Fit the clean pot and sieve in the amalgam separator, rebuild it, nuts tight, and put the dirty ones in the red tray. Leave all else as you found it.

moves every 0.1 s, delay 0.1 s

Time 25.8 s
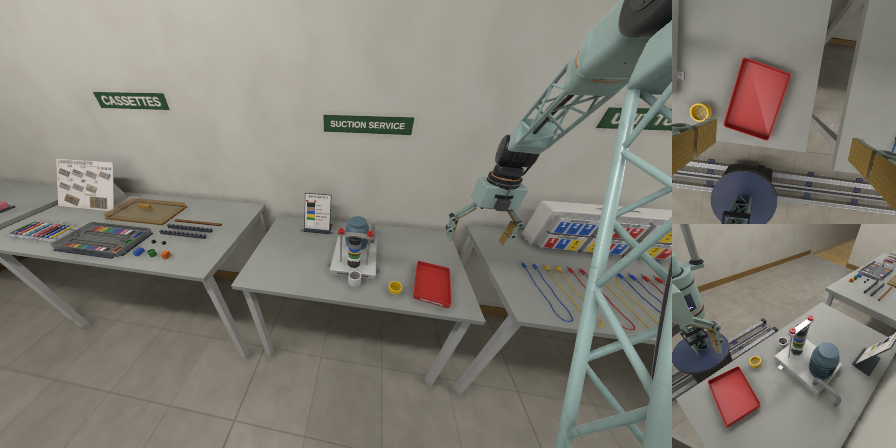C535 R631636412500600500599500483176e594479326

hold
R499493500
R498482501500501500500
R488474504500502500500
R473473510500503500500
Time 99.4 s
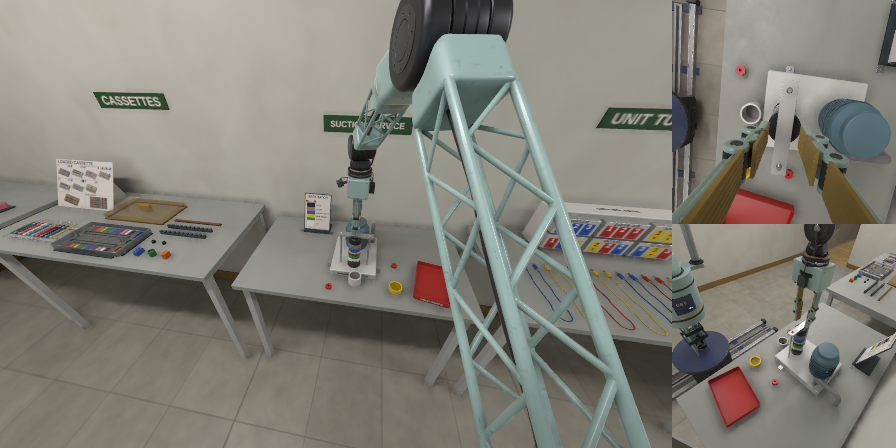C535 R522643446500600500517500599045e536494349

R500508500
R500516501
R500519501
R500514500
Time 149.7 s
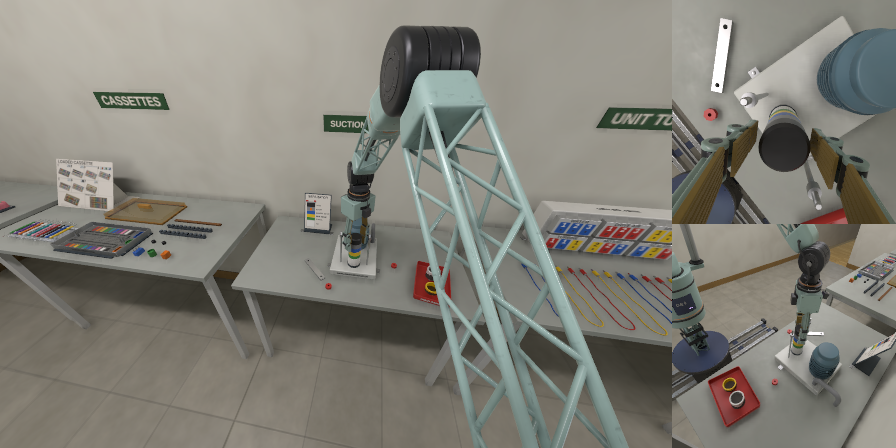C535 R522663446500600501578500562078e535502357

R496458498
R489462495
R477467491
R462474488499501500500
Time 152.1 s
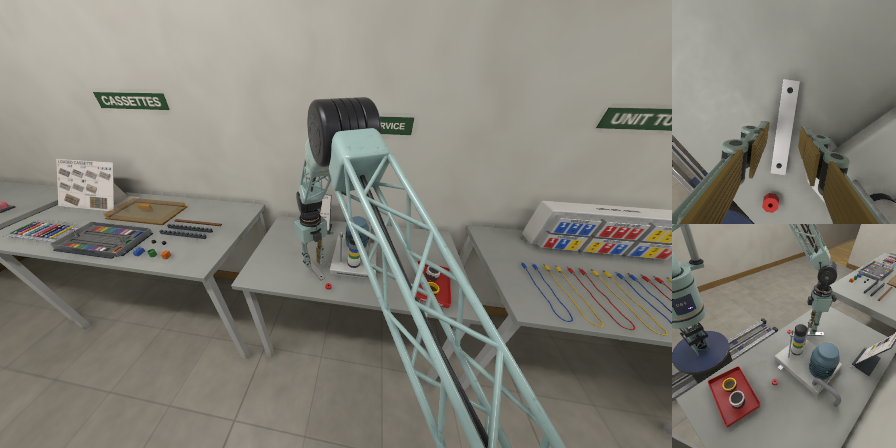C535 R473695444500600500582500557047e502528365

R500508501
R500516501
R500519500
R501514499
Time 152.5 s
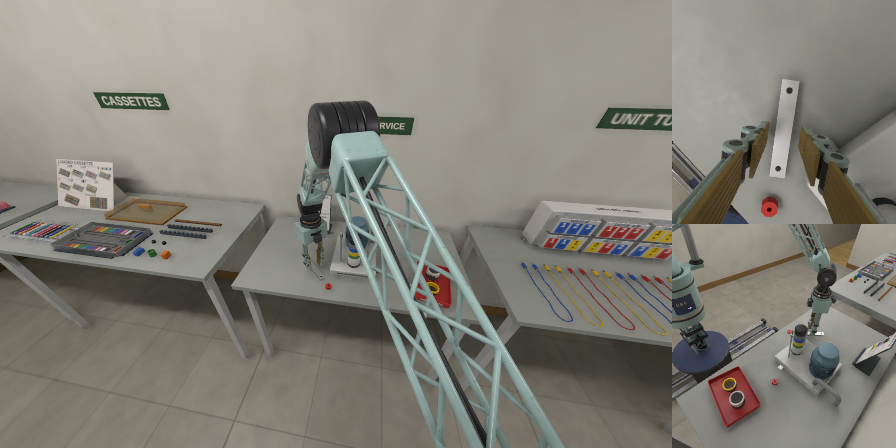C535 R473697445500600500582500557047e502530367

R500507500
R500503500
hold
R500500500500500500470
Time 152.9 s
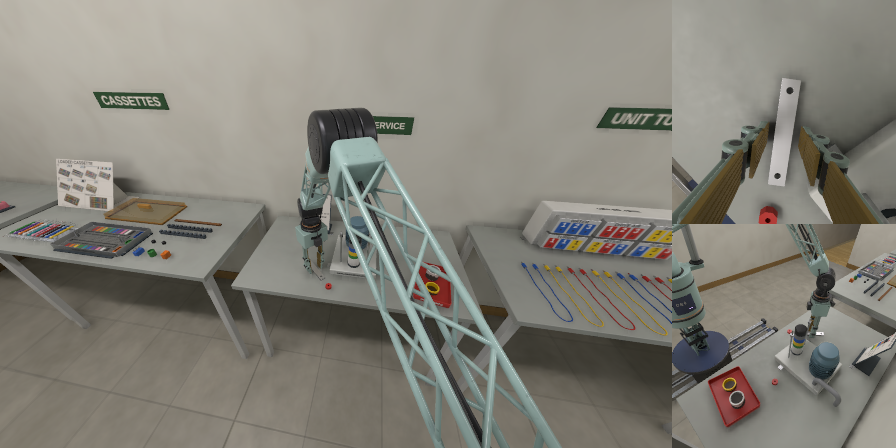C535 R473702444500600500582500557047e502532368

hold
hold
hold
hold
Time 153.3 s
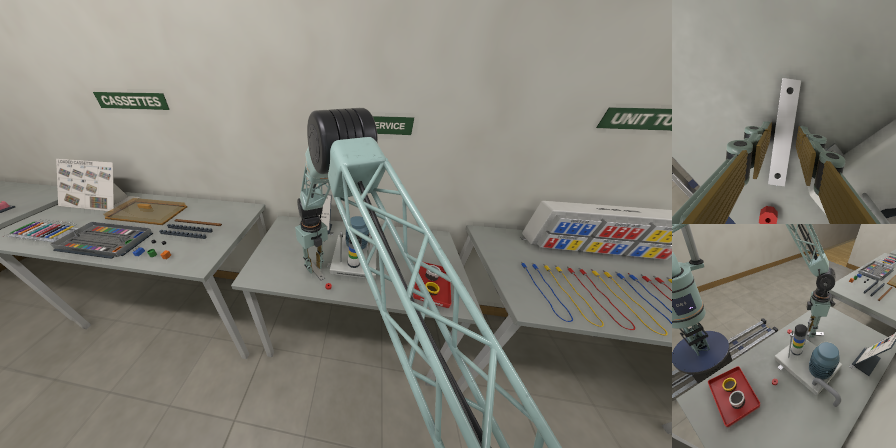C535 R473702444500600500582500557032e502532368

hold
R500498500
R500489500
R501478500500499500500
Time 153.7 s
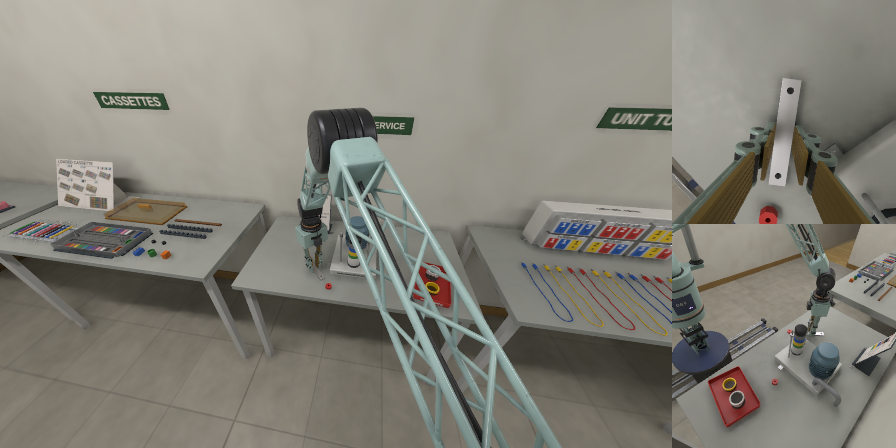C535 R473702444500600500582500557025e502532368

R504464500500496500500
R509456500500492500500
R516450498499488500500
R523449495499486500500
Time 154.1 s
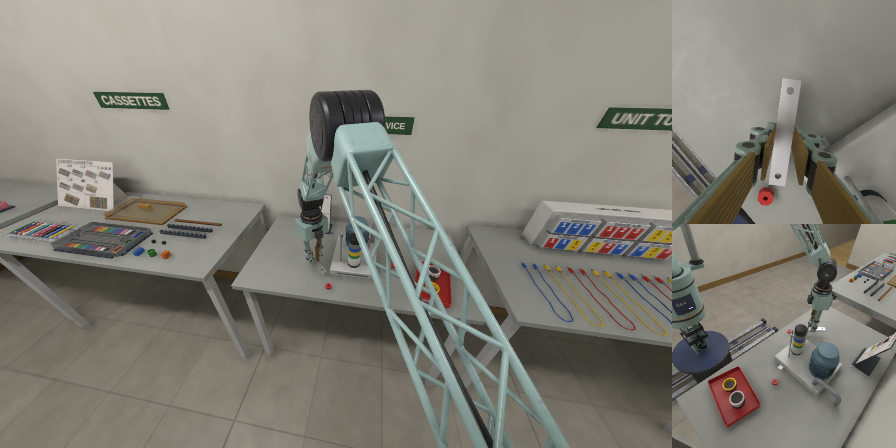C535 R475689444500600501578499562025e504523363

R525449492499485500500
R523448489499484499500
R523448490498483499500
R526449492498482498500
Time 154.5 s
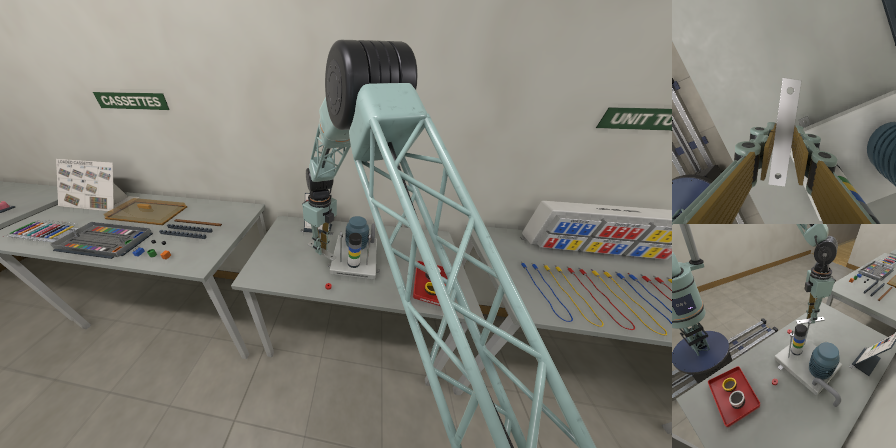C535 R484667441499600502563499578025e513506354

R532452497498482499500
R537457501499482499500
R545467507499483499500
R549476511499484499500
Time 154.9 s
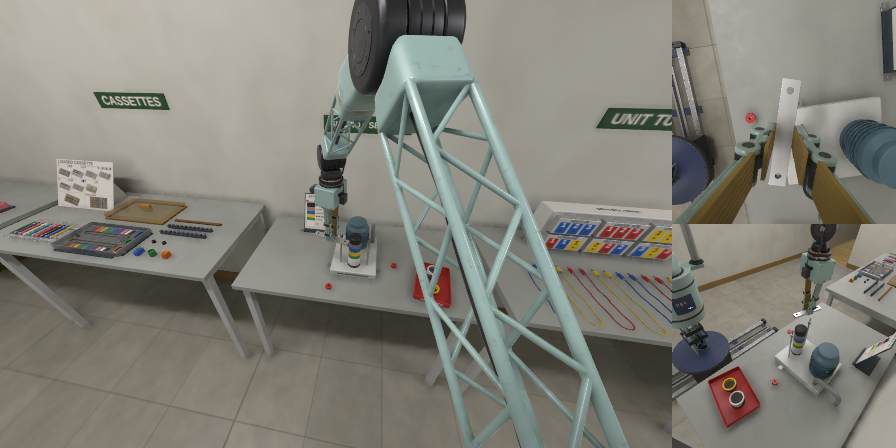C535 R495648439499600501543499590025e522493346

R550489515499486499500
R545497515499489499500
R531505511500493499500
R517508506501496499500
